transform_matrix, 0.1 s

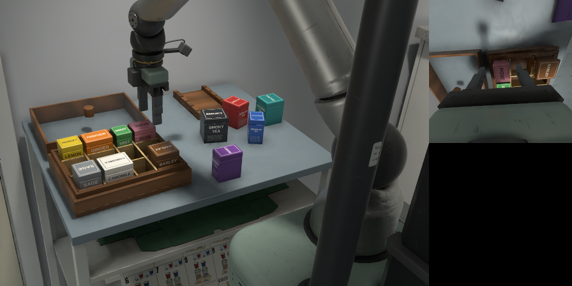R 532 180 111, 0 0 -100, -100 -3 0, 68. Base. Camera -416 553 620, 75 -44 -50, -48 -88 4
matrix: 0.028 -1.000 0.002 0.532 -1.000 -0.028 -0.003 0.180 0.003 -0.002 -1.000 0.111; gripper: 0.068
base: 0.000 0.000 0.000

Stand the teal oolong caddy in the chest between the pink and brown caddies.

matrix: 0.028 -1.000 0.000 0.535 -1.000 -0.028 -0.004 0.126 0.004 0.000 -1.000 0.111
